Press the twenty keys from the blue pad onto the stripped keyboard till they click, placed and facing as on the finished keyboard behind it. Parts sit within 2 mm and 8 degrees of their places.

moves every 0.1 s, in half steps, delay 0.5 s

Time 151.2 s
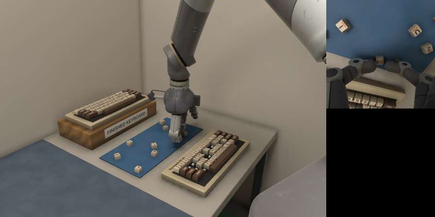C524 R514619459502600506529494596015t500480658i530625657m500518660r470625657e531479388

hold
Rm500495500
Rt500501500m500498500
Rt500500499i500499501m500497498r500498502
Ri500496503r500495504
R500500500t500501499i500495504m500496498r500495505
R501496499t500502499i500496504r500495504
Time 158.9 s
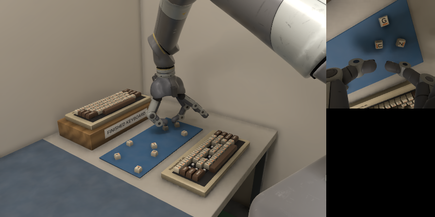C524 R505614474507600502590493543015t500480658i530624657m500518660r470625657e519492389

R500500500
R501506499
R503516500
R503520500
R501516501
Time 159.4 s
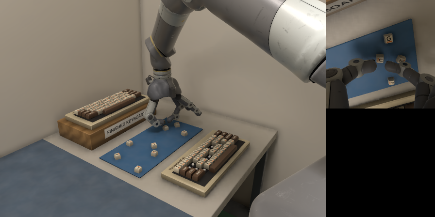C524 R502616478506600503585494552015t500480658i530624657m500518660r470625657e520498393

R500508500
hold
hold
hold
Rt500506500m500496501
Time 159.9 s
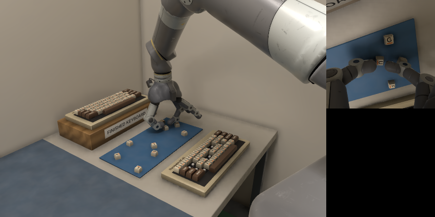C524 R503620478505600503585494552015t500480658i530624657m500518660r470625657e520499394

hold
Rt500506500m500495500
Rt500499500m500499500
Rt500500499i500497503m500496498r500497503
Ri500495504r500495504
R500498500t500502499i500494505r500493505
R500494500i500493506r500493506
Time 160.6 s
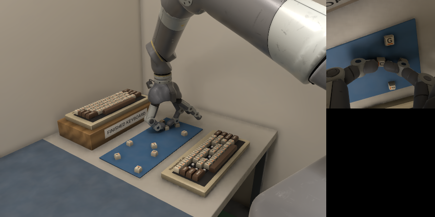C524 R503620478505600503585494552009t500484658i530624657m500516661r470625657e520500394

R500490500
R500486500i500494504r500496503
R500482500r500495503
R500482500
R506472494500494500500
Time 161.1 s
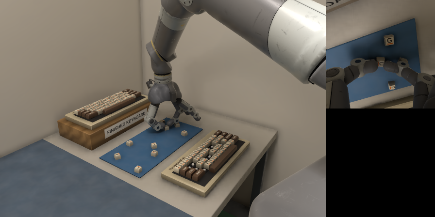C524 R503620478505600503585494552009t500483658i530619661m500515660r470618661e520500394

R514456483500480500500
R523454467500458500500
R536472451499436499500
R547492440499422499500
R552500431500414500500
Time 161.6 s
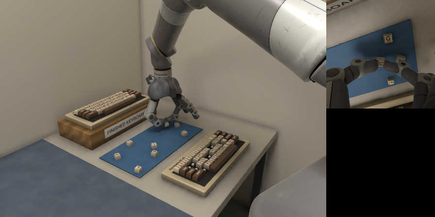C524 R503616478505600504585494552009t500483658i530612666m500515660r470612666e520497393

R554500427500408500500
R554498427499406499500
R554500430499408499500
R554500430500408500500
R552500431500412500500
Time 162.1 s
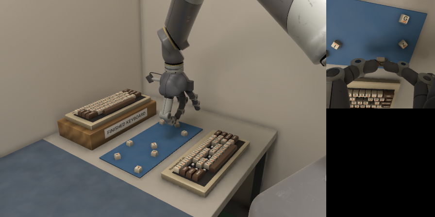C524 R514608464502600507537493593009t500483658i530612666m500515660r470612666e532476385

R550500437499416499500
R540504450497430500500
R529510464497452500500
R518512478499474499500
R505508491499490499500
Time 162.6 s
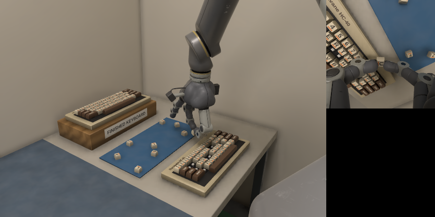C524 R527608446497600508458492590009t500483658i530612666m500515660r470612666e548464381

R499502499
hold
hold
R500512500
R501522501
